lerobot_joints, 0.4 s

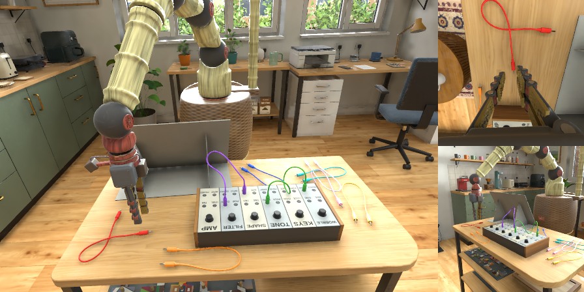R joints 20 41 25 69 0 45 -115, 685 -233 92, 0 0 -100, -100 -9 0, 26. Torso joints 246. Base. Camera 1210 -8 576, -88 1 -48, 3 100 -4
{"j1.pos": 19.8, "j2.pos": 41.1, "j3.pos": 25.2, "j4.pos": 68.7, "j5.pos": 0.2, "j6.pos": 44.9, "j7.pos": -114.9, "grip.pos": 20, "t1.pos": 245.7, "forward.pos": 0.0, "left.pos": 0.0, "turn_left.pos": 0.0}

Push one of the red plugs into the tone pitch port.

{"j1.pos": 20.8, "j2.pos": 45.2, "j3.pos": 25.9, "j4.pos": 66.6, "j5.pos": 0.2, "j6.pos": 42.5, "j7.pos": -118.7, "grip.pos": 20, "t1.pos": 245.6, "forward.pos": 0.0, "left.pos": 0.1, "turn_left.pos": 0.0}
